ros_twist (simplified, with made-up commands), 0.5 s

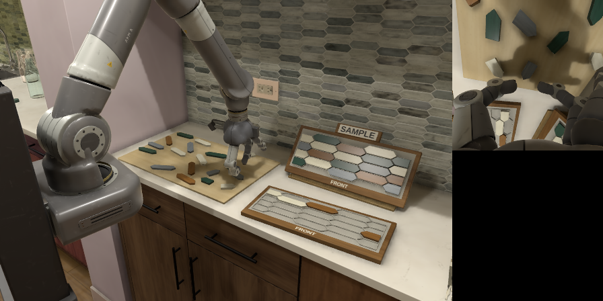R 554 33 52, 7 3 -100, 91 42 7, 37, tips 0 -32 158, 30 124 157, 0 28 160, -30 125 157. Base. Camera -142 -779 620, 56 71 -43, 78 -63 -3

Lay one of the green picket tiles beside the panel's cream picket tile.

twist: {linear: {x: 0.051, y: 0.272, z: -0.003}, angular: {x: -0.02, y: 0.03, z: 0.09}}
gripper: {position: 0.037}
thumb: {thumb_x: 0.000, thumb_y: 0.000, thumb_z: 0.000}
index: {index_x: 0.000, index_y: 0.000, index_z: 0.000}
middle: {middle_x: 0.000, middle_y: 0.000, middle_z: 0.000}
ring: {ring_x: 0.000, ring_y: 0.000, ring_z: 0.000}
cmd_vel: {linear: {x: 0.000, y: 0.000}, angular: {z: 0.000}}
